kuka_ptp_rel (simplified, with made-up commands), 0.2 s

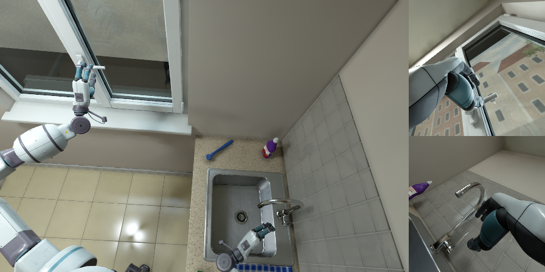R joints 108 80 -118 135 -36 -93 94, 624 -465 347, 69 -60 -40, 50 -1 87, 70, tips 22 13 154, 30 104 154, 5 103 155. L joints -8 103 33 106 -33 -59 118, 783 606 748, 90 43 -3, -3 0 -100, 35, tips 22 -30 154, 30 -86 155, 6 -86 154. Torso joints 482. Camera 343 -168 1541, 45 17 -88, 47 -88 7

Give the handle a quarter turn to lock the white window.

R: PTP_REL {A1 -0.01, A2 0.02, A3 0.01, A4 0.06, A5 -0.02, A6 -0.06, A7 -0.05}
R: GRIP(70.4)
L: PTP_REL {A1 -4.03, A2 3.65, A3 0.09, A4 -2.85, A5 -1.14, A6 -2.80, A7 4.09}
L: GRIP(35.0)
